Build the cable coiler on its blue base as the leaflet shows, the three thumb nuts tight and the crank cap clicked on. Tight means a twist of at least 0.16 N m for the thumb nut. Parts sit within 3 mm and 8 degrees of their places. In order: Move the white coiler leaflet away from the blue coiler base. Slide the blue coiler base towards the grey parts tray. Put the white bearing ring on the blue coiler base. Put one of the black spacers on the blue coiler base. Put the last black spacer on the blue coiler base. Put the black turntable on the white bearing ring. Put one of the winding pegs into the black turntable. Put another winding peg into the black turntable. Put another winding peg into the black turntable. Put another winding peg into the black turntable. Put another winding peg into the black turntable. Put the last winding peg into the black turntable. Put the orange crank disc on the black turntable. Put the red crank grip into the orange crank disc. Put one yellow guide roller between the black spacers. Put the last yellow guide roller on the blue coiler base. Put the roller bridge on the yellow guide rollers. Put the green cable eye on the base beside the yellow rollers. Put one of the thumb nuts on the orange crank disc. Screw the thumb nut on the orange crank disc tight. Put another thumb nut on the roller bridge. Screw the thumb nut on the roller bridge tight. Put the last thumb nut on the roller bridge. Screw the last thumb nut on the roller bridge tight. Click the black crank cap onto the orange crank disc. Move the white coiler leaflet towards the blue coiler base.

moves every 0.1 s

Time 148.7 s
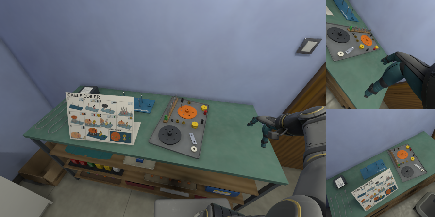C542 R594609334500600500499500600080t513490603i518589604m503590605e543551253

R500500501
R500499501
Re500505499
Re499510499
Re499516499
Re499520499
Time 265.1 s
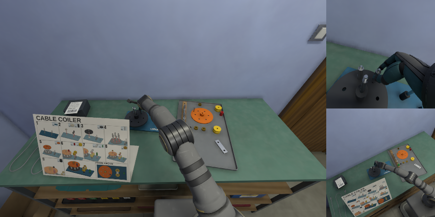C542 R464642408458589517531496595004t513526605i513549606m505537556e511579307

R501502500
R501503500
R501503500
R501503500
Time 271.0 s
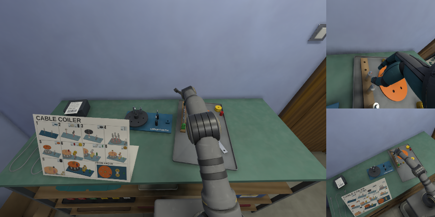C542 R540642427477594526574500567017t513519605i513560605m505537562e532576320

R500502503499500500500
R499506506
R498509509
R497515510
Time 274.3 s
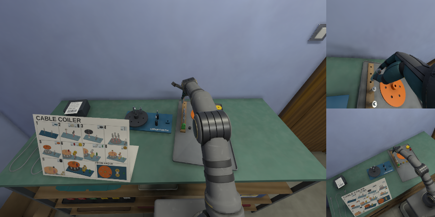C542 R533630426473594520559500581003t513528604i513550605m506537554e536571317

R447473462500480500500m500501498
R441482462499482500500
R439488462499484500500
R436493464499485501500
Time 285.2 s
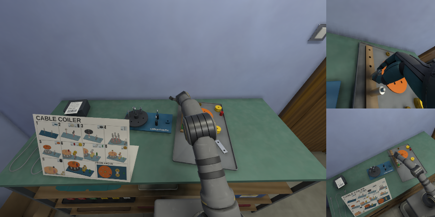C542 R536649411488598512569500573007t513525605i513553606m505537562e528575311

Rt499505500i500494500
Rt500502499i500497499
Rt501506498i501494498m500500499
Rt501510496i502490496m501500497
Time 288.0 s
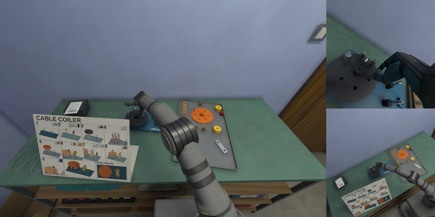C542 R469639398482598503515500599003t513528604i513550605m505537553e512573304

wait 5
R502499501
hold
hold
hold
R501500500
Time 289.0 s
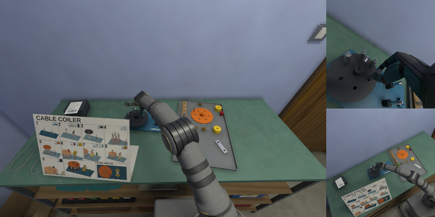C542 R469639398482598503515500599003t513528604i513550605m505537553e513573304

R501501499502500498500
R501502498503500497500
R500503498
R500503499
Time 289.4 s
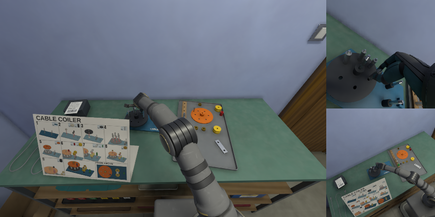C542 R469640398485599505515497599003t513528604i513550605m505537553e512573303

R501504500
R501503500
R501503499
R501503499
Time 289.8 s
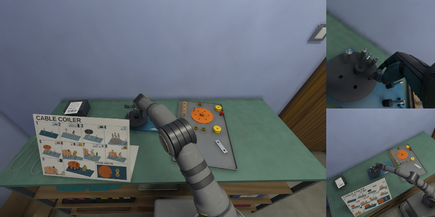C542 R469641398485599505515497599003t513528604i513550605m505537553e511573303

R501503500
R501503500
R501503500
R501503500
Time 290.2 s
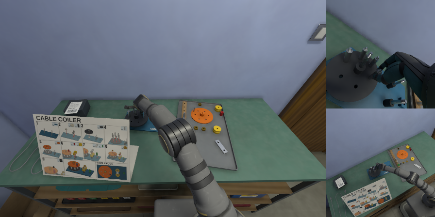C542 R469643398485599505515497599003t513528604i513550605m505537553e511573303

hold
R501503500
R501503500
R501504500
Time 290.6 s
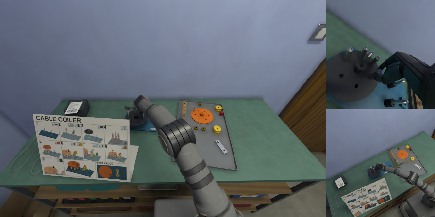C542 R469644398485599505515497599003t513528604i513550605m505537553e511574303

hold
hold
hold
Rt501505498i501494498
Rt500499500i500499500
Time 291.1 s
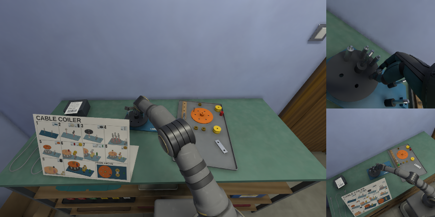C542 R469644398485599505515497599004t513527604i513550605m505537553e511574304

Ri500501500
Rt500499500i500502500
Rt500498500i500502500
Rt500497500i500503500
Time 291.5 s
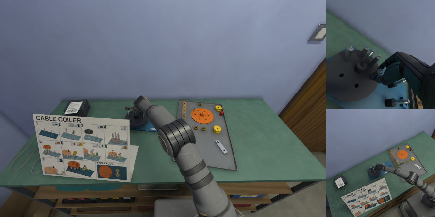C542 R469644398485599505515497599007t513525604i513552606m505537553e511574304

Rt500493500i500508500m500500503
Rt500495500i499507500
Rt500496500m500500505
Rm500500505
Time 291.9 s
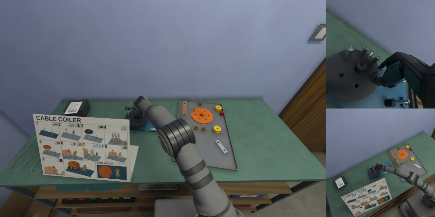C542 R469644398485599505515497599016t513520604i513559606m505537556e511574304

Rm500500505
Rm500500504
hold
R501499500
R501496500
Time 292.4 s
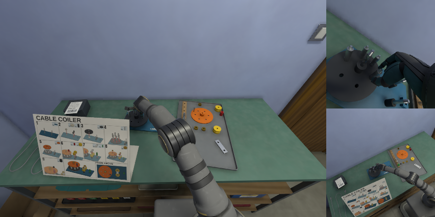C542 R469644398485599505515497599017t513519604i513560606m506537562e511574304

R501491500
R501483500500501500500
R502474500500502500500
R512470500500506500500
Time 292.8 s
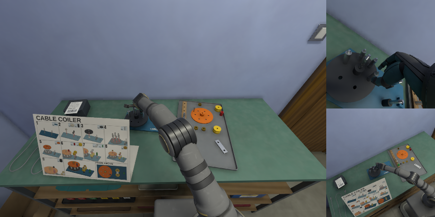C542 R469640398485599506515497599017t513519604i513560606m506537562e511573303

R528471501499512500500
R546477502499516501500m500500501
R559484504499517501500
R566491505499516501500
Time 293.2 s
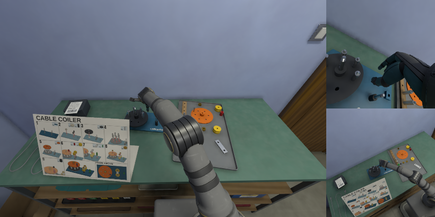C542 R482632399485599507531498595017t513519604i513560606m506537562e514568301

R569495506499514500500
R570498504499513500500
R570500501500513500500
R570501496500513501500
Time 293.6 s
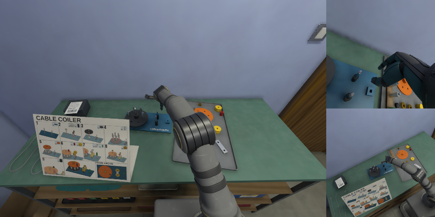C542 R501632400486599509543498590017t513519604i513560606m506537563e520563299

R569503491499513501500
R568504484499513501500
R565507477499513500500
R558510472499514500500e514484484
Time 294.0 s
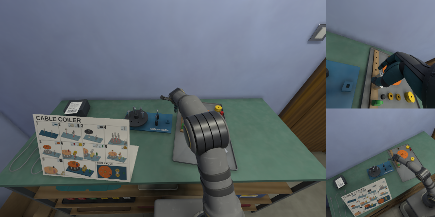C542 R524633395486599510556499583017t513519604i513560606m506537563e526558296

R548512470499514500500
R535513475500513501500
R521512482500510500500
R511509490500507500500
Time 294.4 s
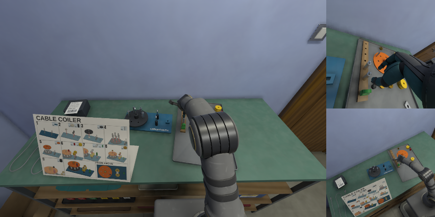C542 R535641399487598512565500576017t513519604i513560606m506537563e530559302

hold
hold
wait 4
R500500500
hold
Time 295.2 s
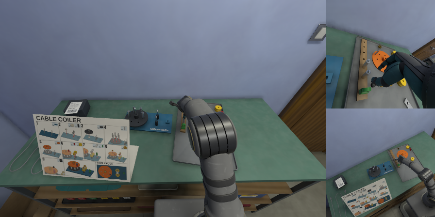C542 R535638387488598512569500573017t513519604i513560606m506537563e527555292

hold
R499502502
R499503503
R497507507
R496510509
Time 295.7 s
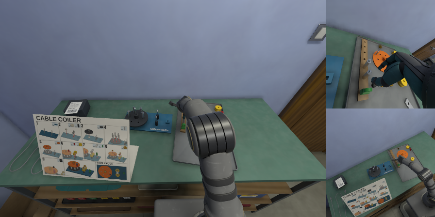C542 R535639388488599512569500573017t513519604i513560606m506537563e526556293

R495515511499500501500
R496519510
R497520507
R499520504500500500500
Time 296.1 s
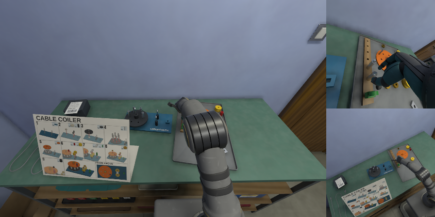C542 R534643391487599511569501573017t513519604i513560606m506537563e525559297

R500516501
R500511501
hold
R500503500
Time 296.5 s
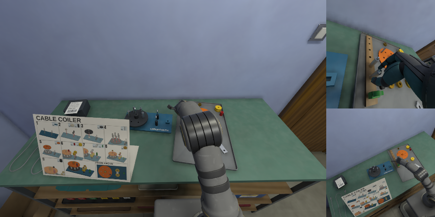C542 R533649391487599511569501573017t513519604i513560606m506537563e524561299

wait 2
R501500500
hold
Rt500503500i500496500
Rt500505500i500493500
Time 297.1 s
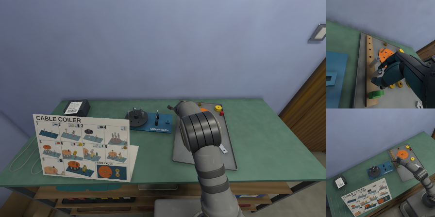C542 R533649391487599511569500573017t513519604i513560606m506537563e524561299

Rt500505500
Rt500505500i501493500
Rt500504500i501493500
Rt500504500i501493500
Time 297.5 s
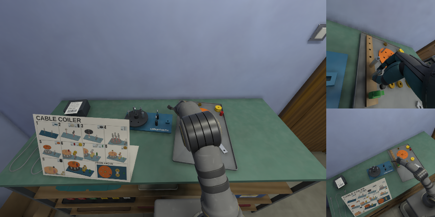C542 R533649391487599511569500573006t513525605i513551606m506537563e524561299

Rt500502500
Rt500504499i501494498m500500499
Rt500508497i501491496m500500497
Rt501512496i502489495
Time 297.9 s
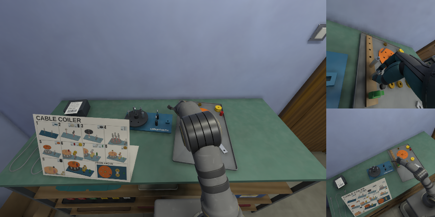C542 R533649391487599511569500573005t513525605i513548606m506537562e524561299

R501499500m500500497
R501494500t501512496i502489496m500500497
R500488500t501512497
R500475500500498500500t501511497m500500497
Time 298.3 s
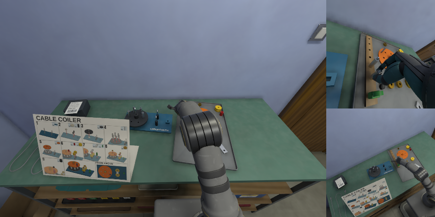C542 R533648391487599511569500573004t513526604i514548605m506537558e524561298

R497464500500495500500
R489456499500489500500
R477454498500483500500m500500498
R462457495500479500500
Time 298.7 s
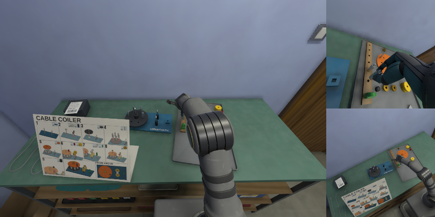C542 R531640401486599510561500579004t513526604i514548605m506537556e530560304

R450463492500477500500
R440470490500478500500m500500498
R435477488500479500500
R432483488500481501500
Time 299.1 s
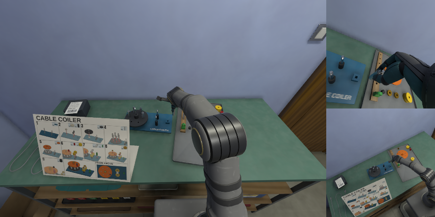C542 R514630398485599507540500591004t513526604i514548605m506537553e531557298

R430487489500481501500
R430490490500482501500
R429493492499482500500
R429496495500482500500
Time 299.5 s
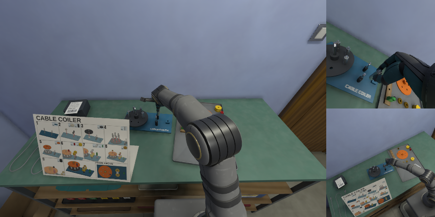C542 R494623385483599504525500597004t513526604i514548605m506537553e525553288

R429500498500482500500
R429505502500481501500t502512497m500501500
R431510507500480501500
R435519512500479501500
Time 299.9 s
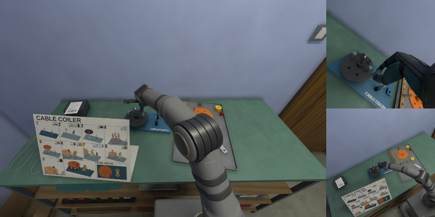C542 R469623385483599500503501600004t513526604i514549605m506538553e519559294

R441527516500478501500
R454535516500479501500
R468539514501481501500
R483534510501486501500
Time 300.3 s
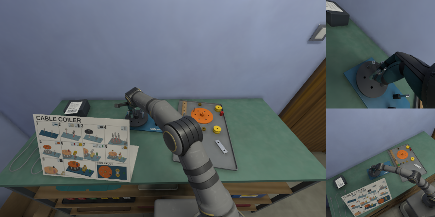C542 R453633389484599495480501598004t513526604i514549606m506538553e514571303

R492526506501490501500
R498516503
hold
hold
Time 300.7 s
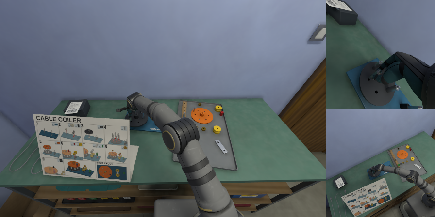C542 R450640390484599495472500596004t513526604i514549606m506538553e514576307

R501500500
hold
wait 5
R501499501499500500500
R501500502498500499500
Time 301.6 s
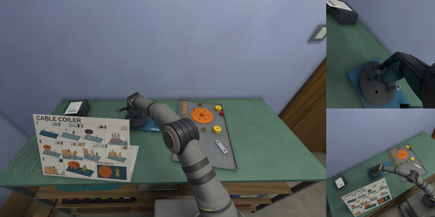C542 R450640390484599495472501596004t513526604i514549606m506538553e514576307

R501502502497500499500
R501503502
R501503501
R501502501
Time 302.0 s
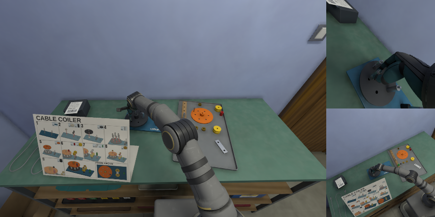C542 R450641391485599492472503596004t513526604i514549606m506538553e513578308

R501503500
R501503500
R501503500
R501503500
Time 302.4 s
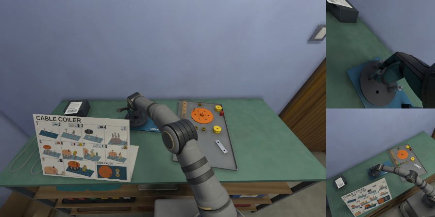C542 R450642391485599492472503596004t513526604i514549606m506538553e513579308

R501503500
hold
R501502500
R501502500
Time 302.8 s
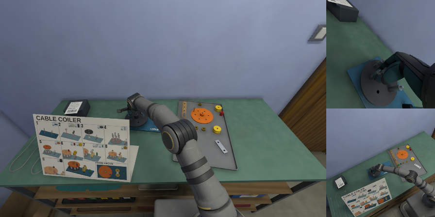C542 R450643391485599492472503596004t513526604i514549606m506538553e513579308

R501503500
R501504500
hold
R501502500
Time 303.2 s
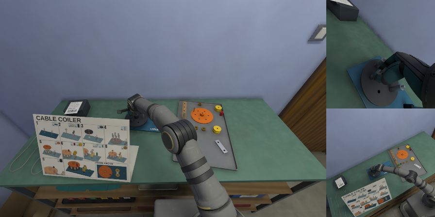C542 R450644391485598492472503596004t513526604i514549606m506538553e513579308

hold
hold
Rt502509497i501492497
Rt500503499i500497499
Rt500499500i500501500
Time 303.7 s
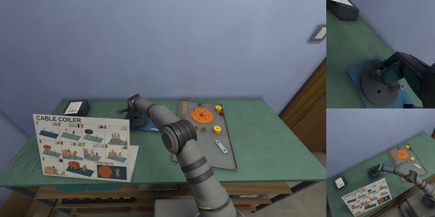C542 R450644391485599492472503596004t514526604i513549606m506538553e513579309

Rt500499500i500501500
Rt500498500i500502500
Rt500498500i500502500
Rt500494500i500507500m500500501
Rt500494500i500509500m500500502
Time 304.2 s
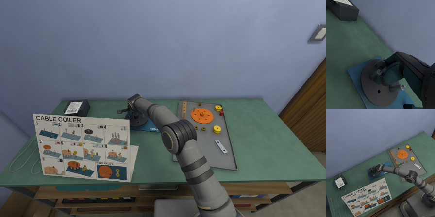C542 R450644391485599492472503596012t513521605i513554606m506538554e513579309

Rt500496500m500499503
Rm500498507
hold
Rm499500505
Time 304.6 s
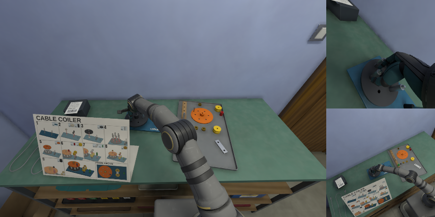C542 R450644391485599492472503596017t513519605i513560606m506536560e513579309

hold
hold
R501497500m500500501
R501492500
R502485500
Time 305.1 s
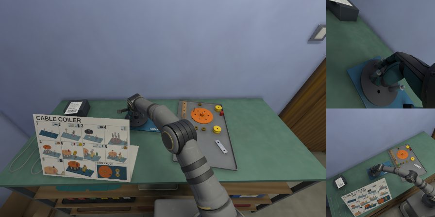C542 R450643391485599492472503596017t513519605i513560606m505536562e513579308

R503472500500503500500
R508461500500507500500
R523456501500513500500
R540457502501518500500
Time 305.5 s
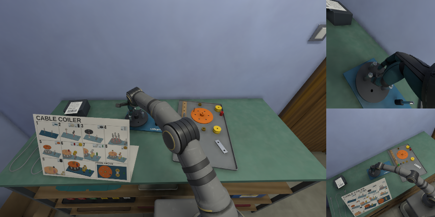C542 R454632391484599494479503598017t513519605i513560606m505536562e514575306

R557465503501520500500
R569475504501520500500
R575484505500518500500
R578491505500517500500
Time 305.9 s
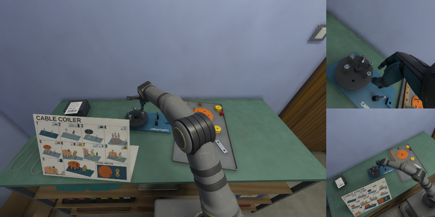C542 R471625393483599498498502600017t513519605i513560606m505536562e520564300

R578496505500516500500
R578499505500516500500
R578502505500515499500
R578504505500515499500
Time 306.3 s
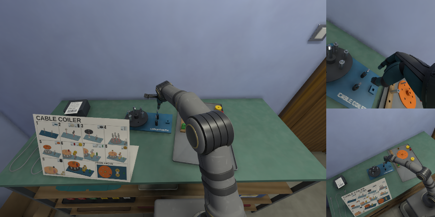C542 R498624395483598502517501599017t513519605i513560606m505536562e527558296

R578507505500515499500
R577509505501516500500
R576513505501517500500
R573518504501519500500
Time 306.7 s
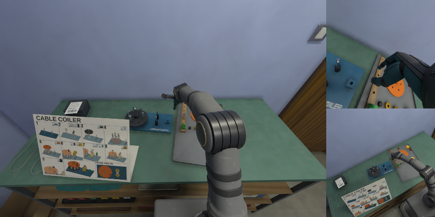C542 R522628397483598505534501594017t513519605i513560606m505536562e533556295

R563523504501520500500
R551528502500519499500e502508510
R533526502500515499500
R519521501500511499500
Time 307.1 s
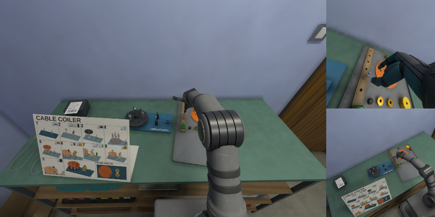C542 R537639408485599508549500587017t513519605i513560606m505536562e536562308

hold
R503506500
hold
R501501500500501500500
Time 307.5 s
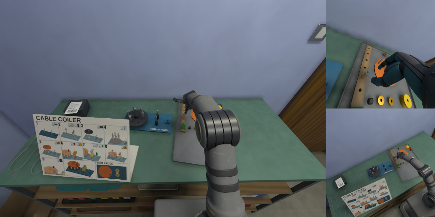C543 R540647400486599509555500583017t513519605i513560606m505536562e534568300

hold
hold
R499501501
R498503502
R496507505
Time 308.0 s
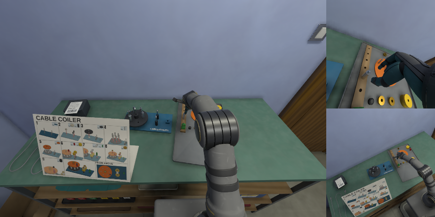C543 R539648400486599509555500583017t513519605i513560606m505536562e533569301

R494510508
R493515509
R493519509
R495521506
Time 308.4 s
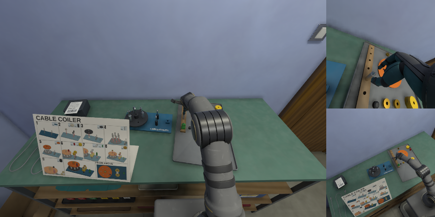C543 R537650399486599509555500584017t513519605i513560606m505536562e532569301

R497520504
R499516501
R500512500
R501507500500501500500
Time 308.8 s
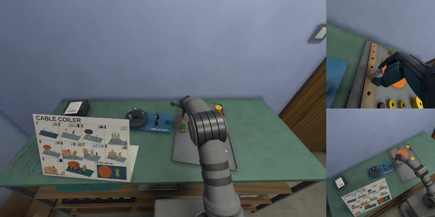C543 R536655400486599509555500584017t513519605i513560606m505536562e531572303

hold
hold
hold
Rt500503500i500496500
Rt500505500i500494500
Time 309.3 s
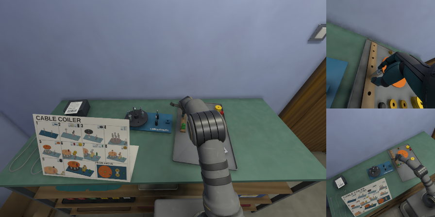C543 R536655400486599509556500583015t513520605i513559606m505536562e531572303

Ri499494500
Rt500505500i500494500
Rt500504500i500494500
Rt499504500i500493500
